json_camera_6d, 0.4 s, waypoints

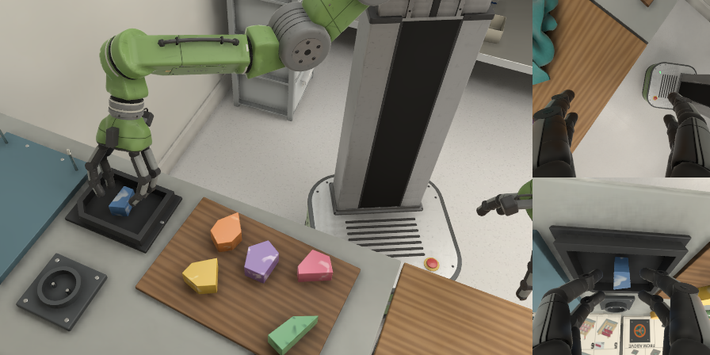R -269 25 999, -15 91 39, 95 24 -20, 51, tips 18 -33 146, 18 34 147, -18 33 147, -18 -33 147. L 384 110 834, -16 62 77, -16 -78 60, 126, tips 18 74 147, 18 -74 147, -18 -74 147, -18 74 147. Base. Camera 852, 0 -62 -79
{"right": {"position": [-0.269, 0.025, 0.999], "rotation": [0.273, -0.340, 0.900, 0.950, 0.244, -0.196], "gripper": 0.051, "thumb": [0.018, -0.033, 0.146], "index": [0.018, 0.034, 0.147], "middle": [-0.018, 0.033, 0.147], "ring": [-0.018, -0.033, 0.147]}, "left": {"position": [0.384, 0.110, 0.834], "rotation": [-0.975, 0.026, -0.219, -0.156, -0.784, 0.602], "gripper": 0.126, "thumb": [0.018, 0.074, 0.147], "index": [0.018, -0.074, 0.147], "middle": [-0.018, -0.074, 0.147], "ring": [-0.018, 0.074, 0.147]}, "base": [0.000, 0.000, 0.000]}

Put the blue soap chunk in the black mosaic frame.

{"right": {"position": [-0.270, 0.019, 0.987], "rotation": [0.312, -0.724, 0.616, 0.950, 0.243, -0.195], "gripper": 0.051, "thumb": [0.018, -0.034, 0.146], "index": [0.018, 0.033, 0.147], "middle": [-0.018, 0.033, 0.147], "ring": [-0.018, -0.033, 0.147]}, "left": {"position": [0.384, 0.110, 0.834], "rotation": [-0.975, 0.025, -0.220, -0.156, -0.784, 0.601], "gripper": 0.126, "thumb": [0.018, 0.074, 0.147], "index": [0.018, -0.074, 0.147], "middle": [-0.018, -0.074, 0.147], "ring": [-0.018, 0.074, 0.147]}, "base": [0.000, 0.000, 0.000]}
